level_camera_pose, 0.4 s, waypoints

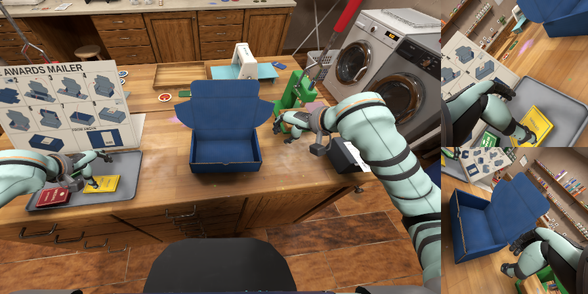R 181 379 320, -7 99 12, -55 -14 82, 26, tips 13 20 104, 18 59 105, 4 59 105. L -358 458 242, 0 100 0, -5 0 -100, 74, tips 12 4 105, 18 -83 106, 3 -83 105. Base. Head -1 49. Camera 531, 0 81 59, 100 0 0
R545595330493599512445486582026t500500500i500500500m500500500 L410614311500600500495500400074t500500500i500500500m500500500 B500500500 E500500

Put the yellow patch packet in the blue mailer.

R545595330493599512445487582027m500499500 L403615309499600500506500400074m500500501 B501499500 E499500
